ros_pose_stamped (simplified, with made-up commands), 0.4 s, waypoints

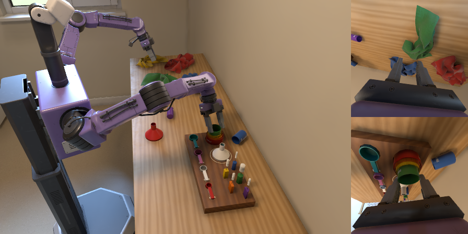R 620 -288 107, 3 -50 -86, 100 4 1, 52. L 595 373 178, 30 -30 -91, 45 88 -15, 37. Base. Camera 69 -991 844, 35 71 -61, 90 -45 0
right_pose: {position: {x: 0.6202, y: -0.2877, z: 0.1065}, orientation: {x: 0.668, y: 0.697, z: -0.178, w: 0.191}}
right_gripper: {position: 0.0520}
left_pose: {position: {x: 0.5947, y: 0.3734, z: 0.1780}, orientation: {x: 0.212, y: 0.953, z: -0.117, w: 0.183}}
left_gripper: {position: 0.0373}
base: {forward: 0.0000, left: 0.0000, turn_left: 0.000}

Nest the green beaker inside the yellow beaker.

right_pose: {position: {x: 0.6203, y: -0.2876, z: 0.0964}, orientation: {x: 0.668, y: 0.697, z: -0.177, w: 0.192}}
right_gripper: {position: 0.0420}
left_pose: {position: {x: 0.5947, y: 0.3735, z: 0.1780}, orientation: {x: 0.212, y: 0.953, z: -0.117, w: 0.183}}
